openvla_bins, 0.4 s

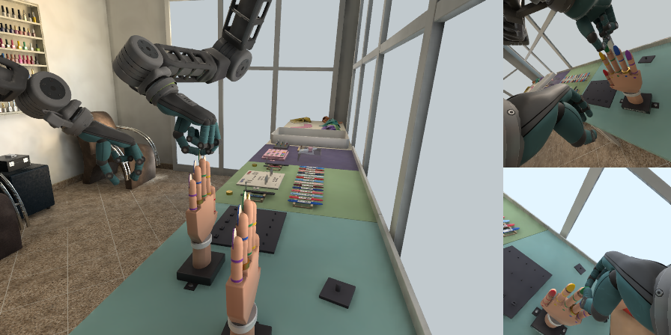R -107 -20 619, 4 96 27, 98 1 -18, 0, tips 17 38 105, 19 51 107, 7 44 63, -10 43 56. L -290 21 674, 7 93 35, -81 26 -53, 25, tips 16 -26 124, 23 -67 125, 6 -66 126, -10 -40 66. Camera 425, 2 -96 -28

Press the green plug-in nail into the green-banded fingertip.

128 129 128 127 136 128 0 128 128 128 128 128 128 128 128 128 128 128 128 128 128 128 128 128 128 67 128 128 128 128 128 128 128 128 128 128 128 128
